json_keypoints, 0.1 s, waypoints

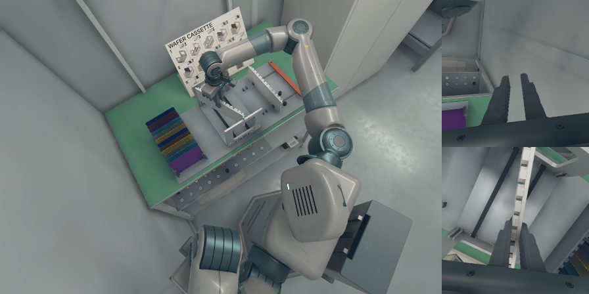R 559 -284 1032, 0 0 -100, 6 100 0, 14. L 248 286 1304, 24 37 -90, 6 92 39, 20. Base. Camera 147 148 1948, 29 -25 -92, -83 -54 -12
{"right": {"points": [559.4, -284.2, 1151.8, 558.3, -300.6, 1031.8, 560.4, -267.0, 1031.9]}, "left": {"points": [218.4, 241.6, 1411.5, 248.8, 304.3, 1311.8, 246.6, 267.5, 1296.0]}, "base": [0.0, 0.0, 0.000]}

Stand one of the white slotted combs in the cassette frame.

{"right": {"points": [562.0, -279.4, 1152.8, 561.3, -289.0, 1032.8, 562.7, -269.1, 1032.8]}, "left": {"points": [218.3, 241.8, 1411.6, 248.8, 304.3, 1311.7, 246.5, 267.5, 1296.1]}, "base": [0.4, -0.8, -0.001]}
